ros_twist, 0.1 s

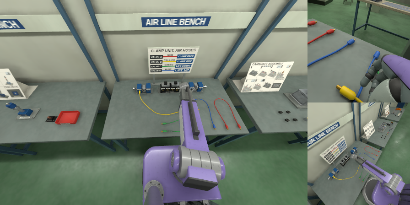R 523 -239 43, 8 -44 -90, -98 -19 0, 13, tips 17 25 104, 17 71 105, 6 36 86, -8 31 78, -18 32 70. Base. Camera 28 167 855, 57 -3 -82, -5 -100 0

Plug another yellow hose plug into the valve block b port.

twist: {linear: {x: -0.006, y: 0.002, z: -0.003}, angular: {x: 0.02, y: 0.00, z: -0.04}}
gripper: {position: 0.013}
thumb: {thumb_x: 0.000, thumb_y: 0.000, thumb_z: 0.000}
index: {index_x: 0.000, index_y: 0.000, index_z: 0.000}
middle: {middle_x: 0.000, middle_y: 0.000, middle_z: 0.000}
ring: {ring_x: 0.000, ring_y: 0.000, ring_z: 0.000}
little: {little_x: 0.000, little_y: 0.000, little_z: 0.000}
cmd_vel: {linear: {x: 0.000, y: 0.000}, angular: {z: 0.00}}
